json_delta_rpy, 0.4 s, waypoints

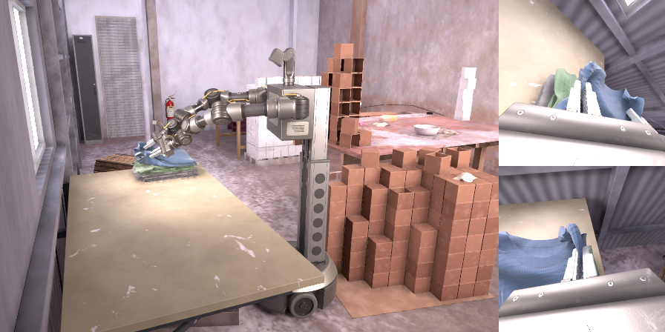R 855 -223 947, 83 9 -55, 23 -96 17, 6. L 809 -27 943, 88 -9 -48, 20 -83 51, 7. Base. Camera 639 2104 1467, -17 -95 -27, -98 17 0

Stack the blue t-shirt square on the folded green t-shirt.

{"right": {"position": {"x": 12.8, "y": 2.7, "z": -20.4}, "rotation": {"roll": -1.3, "pitch": -2.9, "yaw": 0.6}, "grip": 0.04}, "left": {"position": {"x": 12.1, "y": 2.0, "z": -21.3}, "rotation": {"roll": -0.3, "pitch": -1.8, "yaw": 1.2}, "grip": 0.07}, "base": {"forward": 0.1, "left": 0.0, "turn_left": 0.0}}
